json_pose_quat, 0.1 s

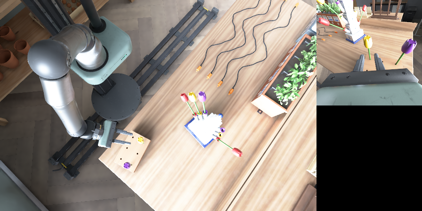R 459 -186 139, 79 45 -42, 50 -87 0, 30. Base. Camera 632 -172 1038, -18 20 -96, 77 64 -1
{"arm": {"position": [0.459, -0.186, 0.139], "rotation": [0.136, -0.814, -0.218, -0.520], "gripper": 0.030}, "base": [0.000, 0.000, 0.000]}

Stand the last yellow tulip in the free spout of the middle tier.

{"arm": {"position": [0.470, -0.180, 0.131], "rotation": [0.139, -0.812, -0.220, -0.522]}}
